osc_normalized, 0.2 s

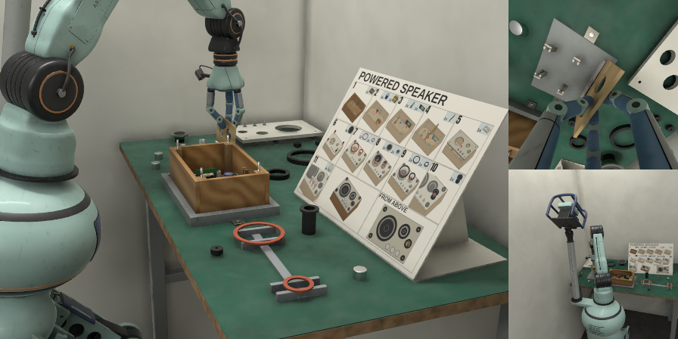R 402 228 85, 0 0 -100, 100 1 0, 15, tips 0 -8 146, 17 10 147, -16 10 148. Base. Camera -62 -1243 481, 33 89 -32, 94 -34 0

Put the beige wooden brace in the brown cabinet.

[-0.026, -0.062, 0.270, 0.001, 0.005, 0.162, 1.00, 0.000, 0.000, 0.000, 0.000, 0.000, 0.000, 0.000, 0.000, 0.000, 0.000, 0.000, 0.000]
